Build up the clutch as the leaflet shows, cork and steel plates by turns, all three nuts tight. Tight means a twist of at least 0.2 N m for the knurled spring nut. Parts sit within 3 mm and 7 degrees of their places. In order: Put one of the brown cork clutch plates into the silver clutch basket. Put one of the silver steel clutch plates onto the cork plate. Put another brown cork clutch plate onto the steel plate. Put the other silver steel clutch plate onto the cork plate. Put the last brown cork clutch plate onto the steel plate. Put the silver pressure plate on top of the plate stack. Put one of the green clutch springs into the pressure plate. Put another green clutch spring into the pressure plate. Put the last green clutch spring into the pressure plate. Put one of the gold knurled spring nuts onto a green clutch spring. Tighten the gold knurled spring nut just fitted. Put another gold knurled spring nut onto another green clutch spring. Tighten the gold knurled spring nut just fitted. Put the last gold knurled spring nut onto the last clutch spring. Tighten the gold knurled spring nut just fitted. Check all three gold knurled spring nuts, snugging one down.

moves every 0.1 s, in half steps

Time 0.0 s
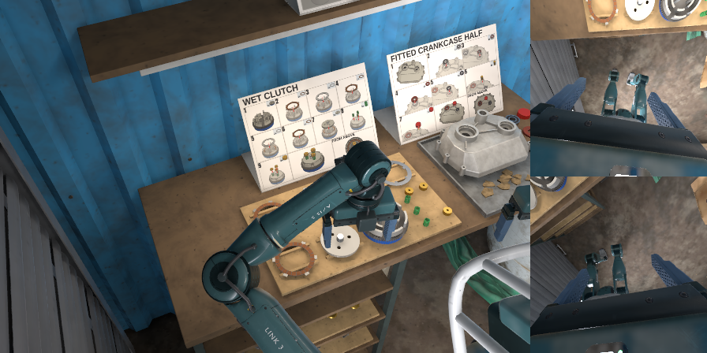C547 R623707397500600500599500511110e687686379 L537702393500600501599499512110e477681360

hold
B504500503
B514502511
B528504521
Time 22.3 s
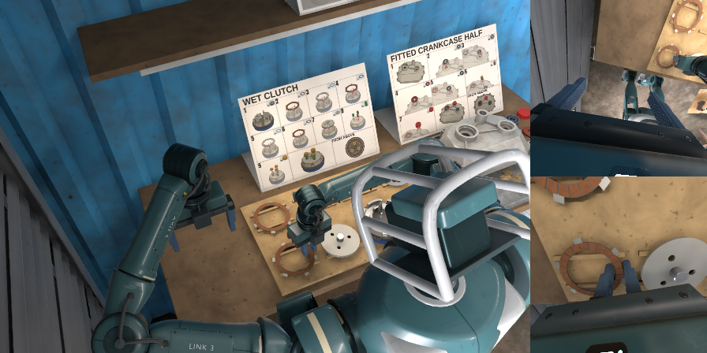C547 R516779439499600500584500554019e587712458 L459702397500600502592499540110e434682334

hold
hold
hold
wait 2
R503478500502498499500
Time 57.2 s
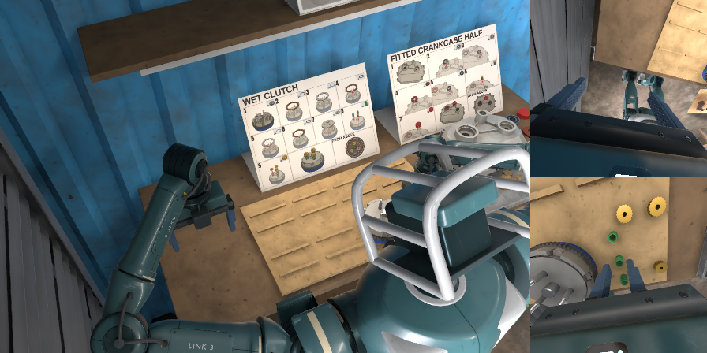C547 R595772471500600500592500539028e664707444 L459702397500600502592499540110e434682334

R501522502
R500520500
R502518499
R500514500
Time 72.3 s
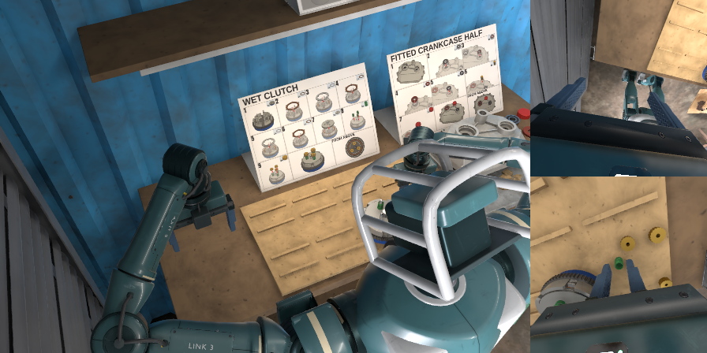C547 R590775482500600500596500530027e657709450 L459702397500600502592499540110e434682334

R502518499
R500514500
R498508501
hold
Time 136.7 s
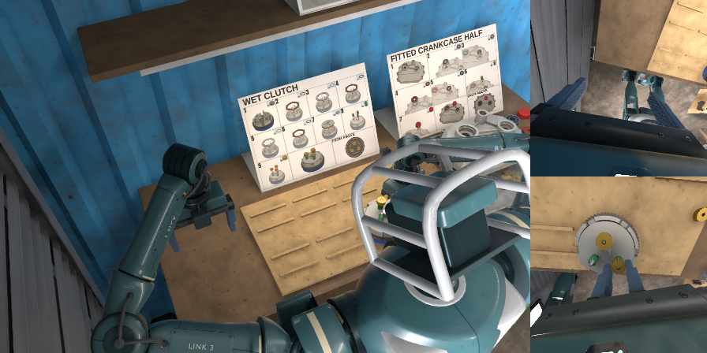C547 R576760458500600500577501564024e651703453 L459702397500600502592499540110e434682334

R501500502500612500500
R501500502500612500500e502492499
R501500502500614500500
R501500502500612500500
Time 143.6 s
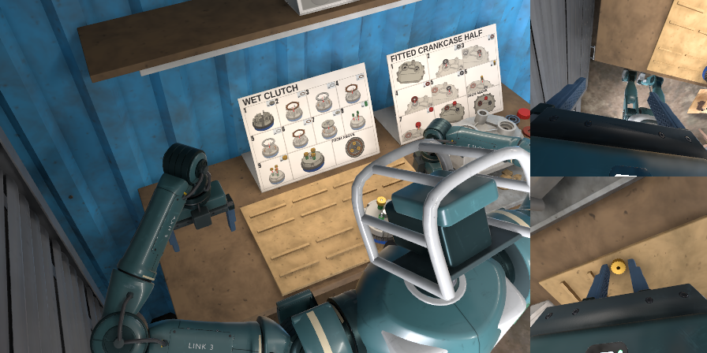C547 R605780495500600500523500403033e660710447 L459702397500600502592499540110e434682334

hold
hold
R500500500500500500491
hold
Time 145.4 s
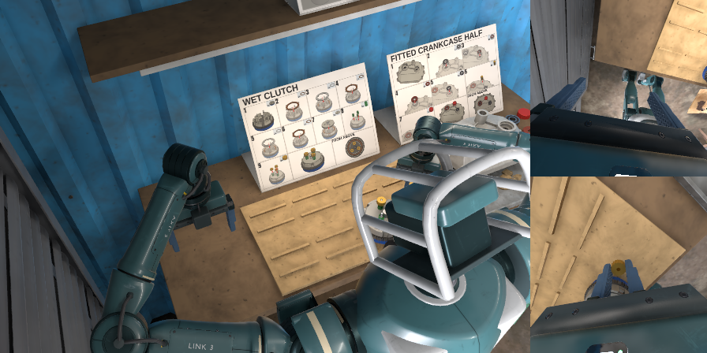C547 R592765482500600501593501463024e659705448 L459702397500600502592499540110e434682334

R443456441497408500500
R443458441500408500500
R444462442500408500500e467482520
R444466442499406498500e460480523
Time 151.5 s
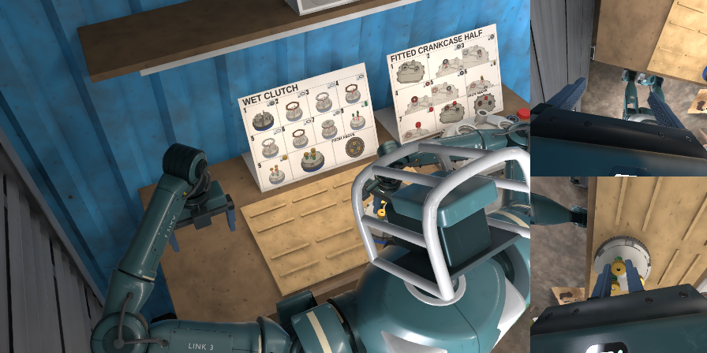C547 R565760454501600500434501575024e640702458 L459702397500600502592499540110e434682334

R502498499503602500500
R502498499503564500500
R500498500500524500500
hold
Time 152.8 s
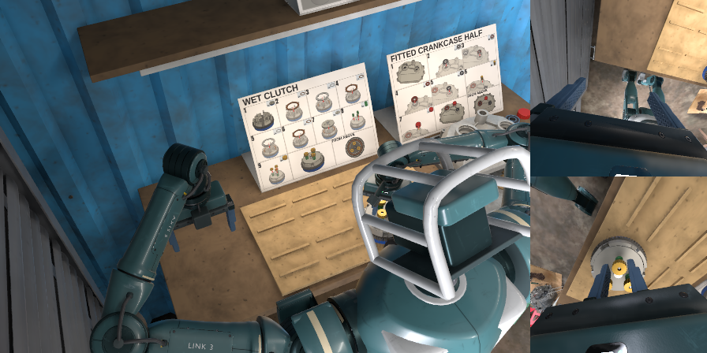C547 R566760454501600500404501527031e640703458 L459702397500600502592499540110e434682334

R498500501500390500500
R500500500499388498500e503496500
R500500500499386498500
R500500500498386501500
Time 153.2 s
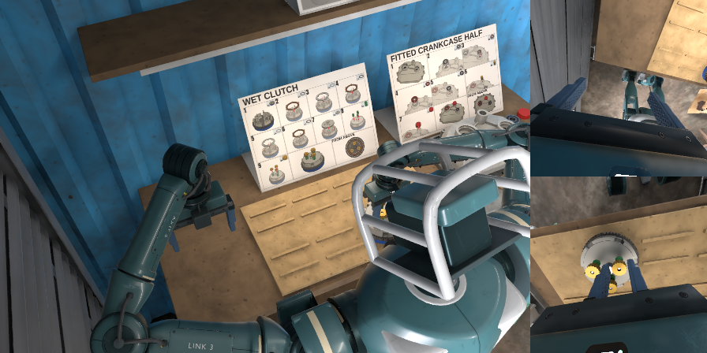C547 R566760454501600500410501456031e640703458 L459702397500600502592499540110e434682334

R500500500498390501500
R500500500500388500500
R500500500499388498500e496496501
R500500500499388498500
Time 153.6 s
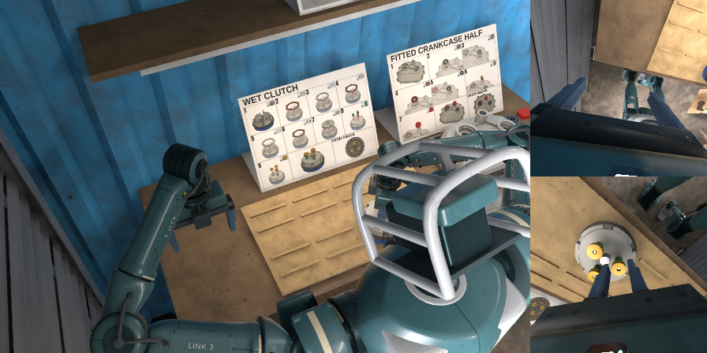C547 R566760454501600500482500402031e640703458 L459702397500600502592499540110e434682334

R500500500500388500500
R500500500498388501500
R500500500499388498500e503498500
R500500500499388498500
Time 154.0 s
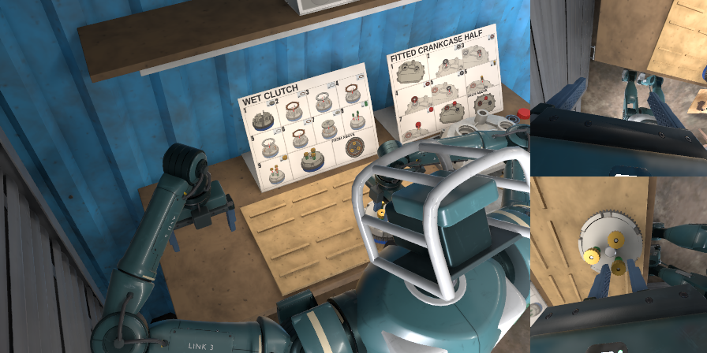C547 R566760454500600500552500415031e640703458 L459702397500600502592499540110e434682334

R499500498500388500500
R500500500498388501500
R500500500499388498500e503496500
R500500500499390498500
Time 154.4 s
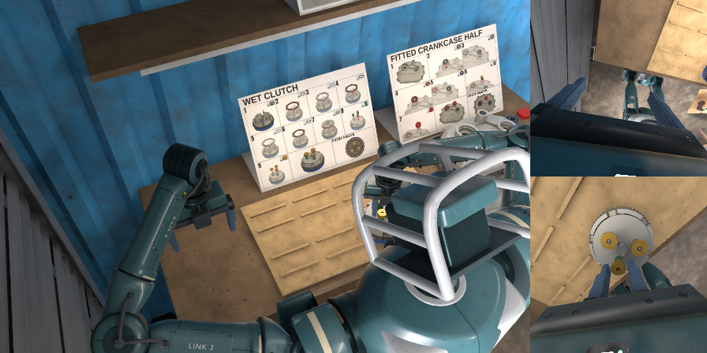C547 R566760454501600500600499492031e640704458 L459702397500600502592499540110e434682334

R500500500499388498500
R500500500500388500500
R500500500500390500500e500500500
R500500500499388498500
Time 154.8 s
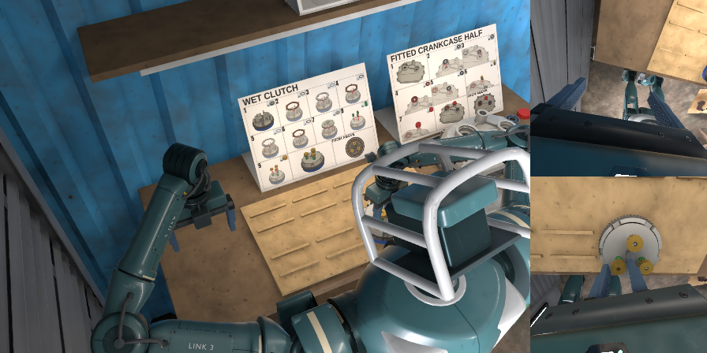C547 R565760454500600500580499560031e640704458 L459702397500600502592499540110e434682334

R500502500499388498500
R500502500497396500500
R500498500498436501500e502494499
R500498500500476500500
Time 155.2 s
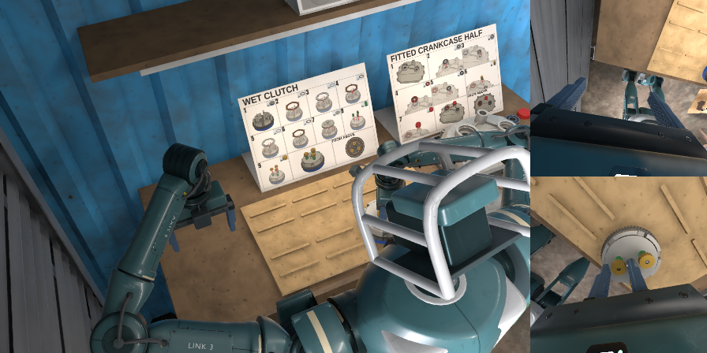C547 R565760454500600500513500599031e640704458 L459702397500600502592499540110e434682334

hold
hold
R500500500500546500491
R500500500501592502500
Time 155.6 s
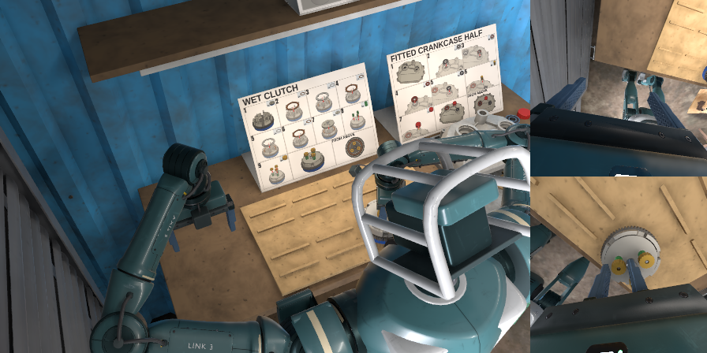C547 R565760454501600500515500599031e640703458 L459702397500600502592499540110e434682334

R500500500501610502500
R500500500500614500491
R500500500500614500500e500496500
R500500500500612500500
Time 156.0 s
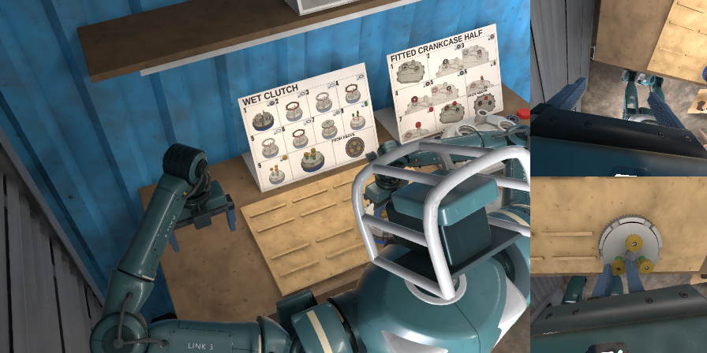C547 R565760454500600500582500557024e640704458 L459702397500600502592499540110e434682334

R500500500502612499500
R500500500502614499500
R500500500502612499500e503494500
R502500499502612499500
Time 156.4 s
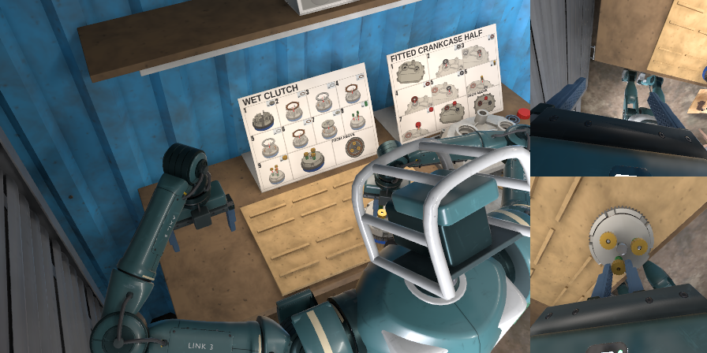C547 R565760454501600500595499468023e640703458 L459702397500600502592499540110e434682334

R502500499502612499500
R502500499501612502500
R502500499501612502500
R502500499502610499500e503494500
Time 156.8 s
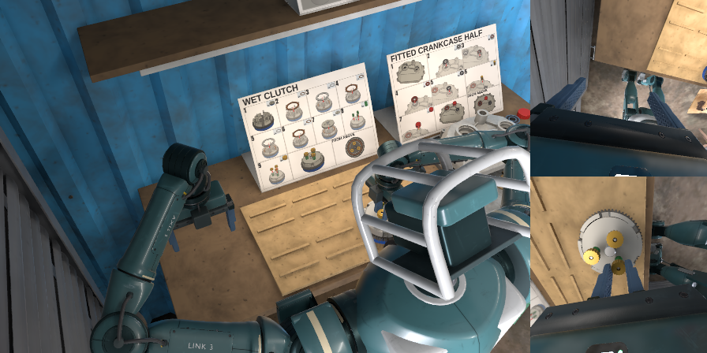C547 R565760454500600500549500413023e640704458 L459702397500600502592499540110e434682334

R502500499502612499500
R502500499500612500500
R502500499501612502500
R502500499503612500500e497496500
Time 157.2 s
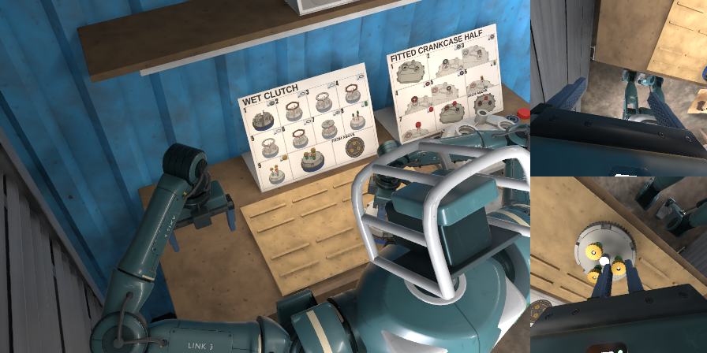C547 R565760454500600500468500405023e640703458 L459702397500600502592499540110e434682334

R502500499502612499500
R502500499502612499500
R502500499502610499500
R502500499502612499500e503494500
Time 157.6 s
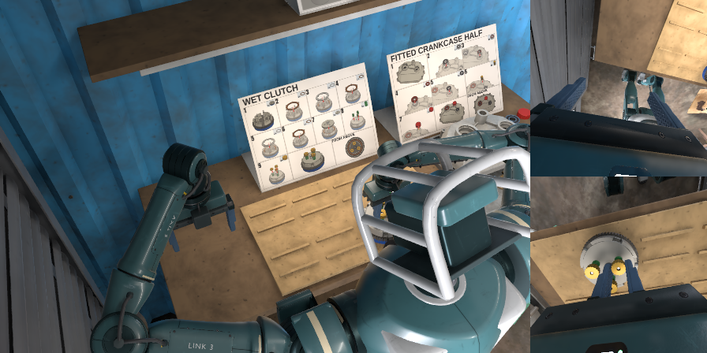C547 R565760454500600500405500469023e640703458 L459702397500600502592499540110e434682334

R502500499500612500500
R502500499500610500500
R502500499500610500500
R502500499500614500500e500498500
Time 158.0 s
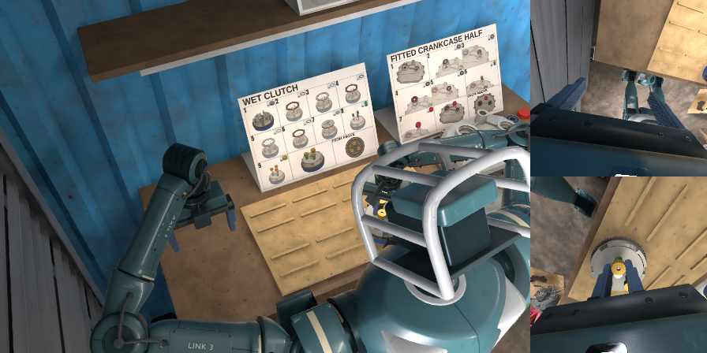C547 R565760454500600500413500549023e640703458 L459702397500600502592499540110e434682334

R502500499500614500500
R502500499502604499500
R502500499502564499500
R502500499500524500500
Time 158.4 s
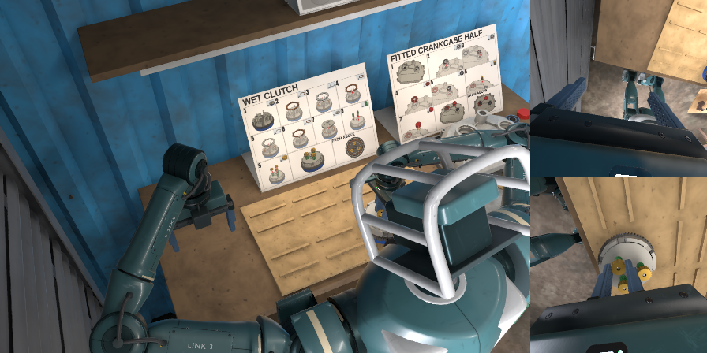C547 R565760454501600500462500593023e639703458 L459702397500600502592499540110e434682334

hold
hold
R502500499500454500514e502492499
R502500499500408500508
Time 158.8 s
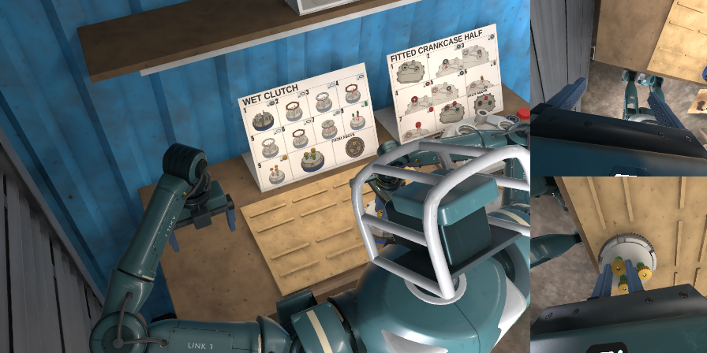C547 R565760454501600500455500589025e640702458 L459702397500600502592499540110e434682334

R500498500500388500500
R500498500499388498500
R500502500499388498500
R498502501498386501500
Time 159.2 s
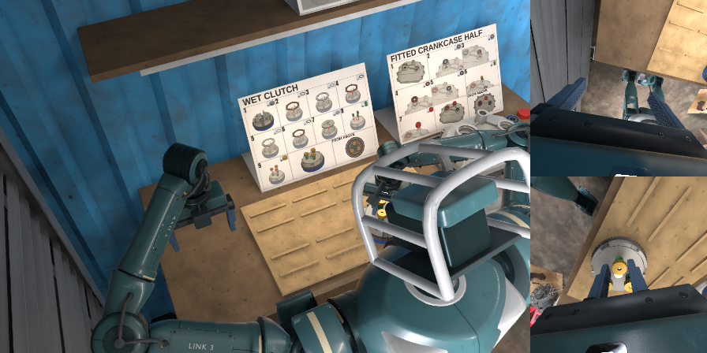C547 R566760454501600500404501527031e640703458 L459702397500600502592499540110e434682334

R498500501498388501500e504496499
R500498500500390500500
R500498500500388500500
R500500500499388498500
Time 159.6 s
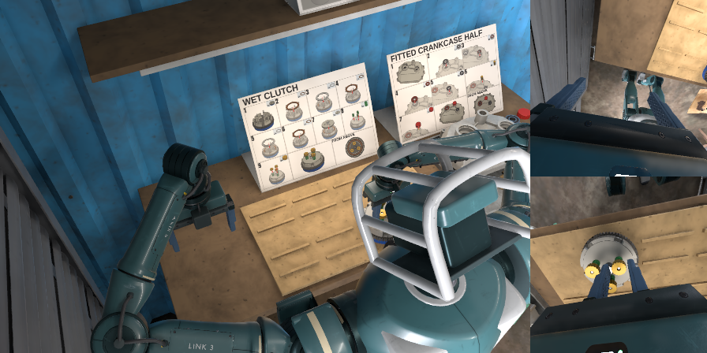C547 R565760454501600500415500447031e640703458 L459702397500600502592499540110e434682334

R500500500499388498500
R500500500500388500500e500498500
R500500500498388501500
R500502500498388501500
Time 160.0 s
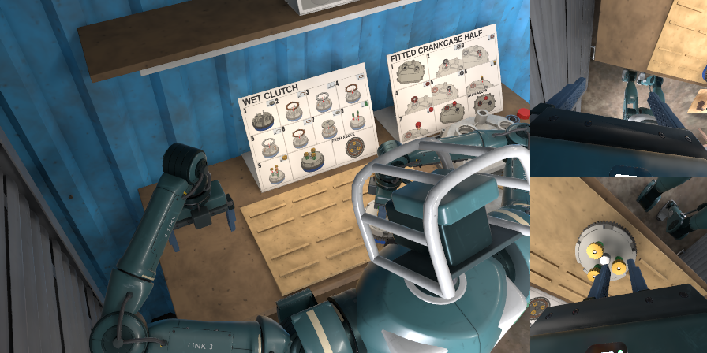C547 R565759454501600500482500402031e640703458 L459702397500600502592499540110e434681334

R500502500499388498500
R500500500500388500500e497498500
R500500500500388500500
R500500500499386498500
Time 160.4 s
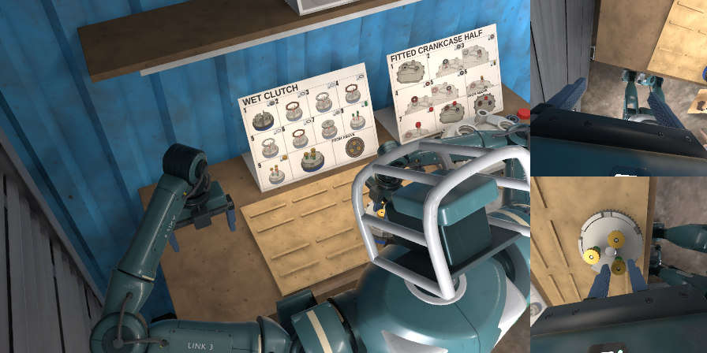C547 R565760454500600500561500421031e640703458 L459702397500600502592499540110e434682334

R500500500499390498500
R500500500497388500500
R500500500498386501500e502498499
R500500500500388500500
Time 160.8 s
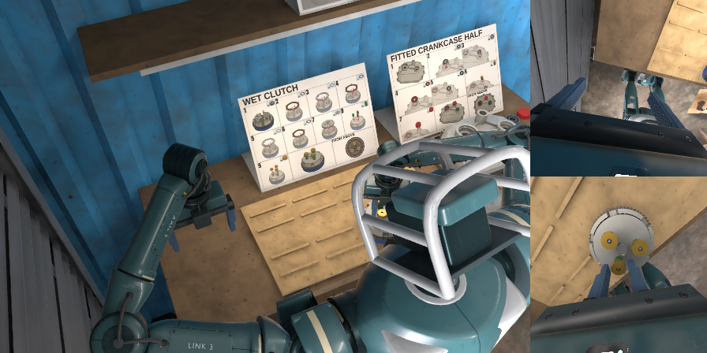C547 R565760454501600500598499482031e640704458 L459702397500600502592499540110e434682334

R500498500500390500500
R500500500499388498500
R500500500499388498500e500496500
R500500500500388500500
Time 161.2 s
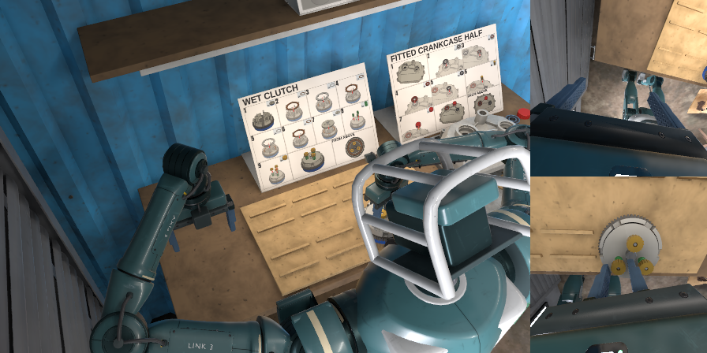C547 R565760454501600500580499560031e640704458 L459702397500600502592499540110e434682334

R500498500500388500500
R500500500499396498500
R500502500499436498500
R500500500500474500500
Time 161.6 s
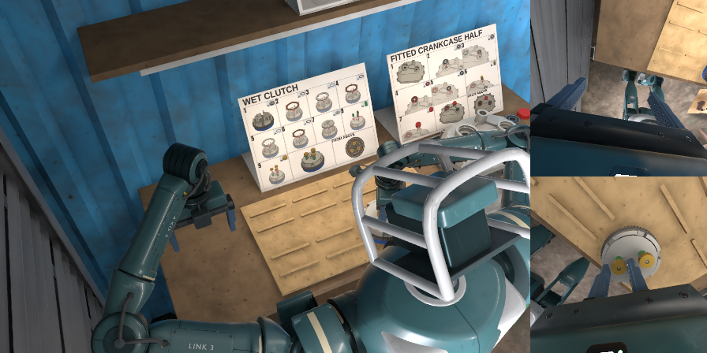C547 R565760454501600500513500599031e639704458 L459702397500600502592499540110e434682334

hold
hold
R500500500500548500491e500492500
R500500500500594500500
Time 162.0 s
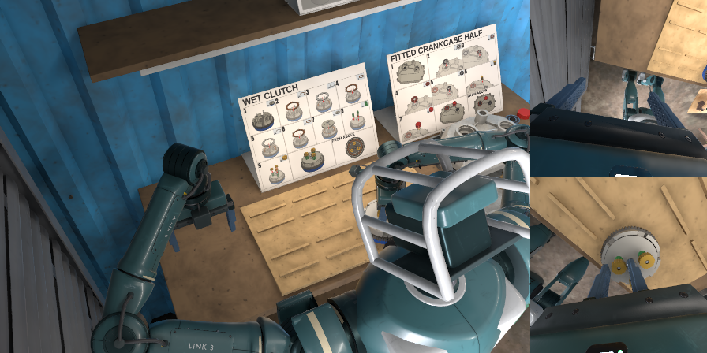C547 R565760454501600500523500597031e640704458 L459702397500600502592499540110e434682334

R500500500500612500500
R500502500501612502491
R500502500501610502500
R500502500500612500491e500496500
